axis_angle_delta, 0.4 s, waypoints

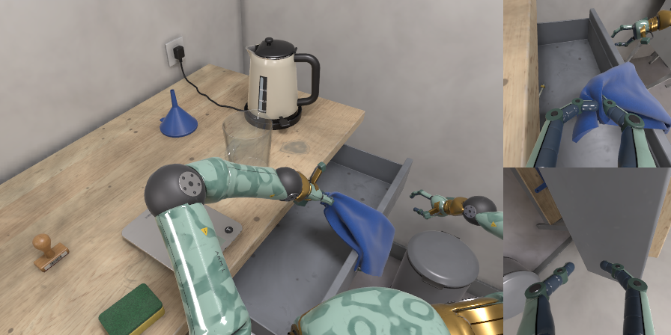R 474 -349 62, 75 32 -57, 53 22 82, 26, tips 0 -19 96, 0 18 97. L 441 -77 179, 35 -66 -66, -88 -47 0, 0, tips 0 14 96, 0 6 85. Camera -116 175 783, 75 -11 -66, -17 -98 -3

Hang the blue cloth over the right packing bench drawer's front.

right position: 0.0 0.0 0.0; gripper: 2.6; thumb: 0.0 0.0 0.0; index: 0.0 0.0 0.0
left position: 1.2 1.2 -1.5; rotation: 0.70 0.33 0.64 3.6; thumb: 0.0 -3.4 -2.6; index: 0.0 2.1 -1.6
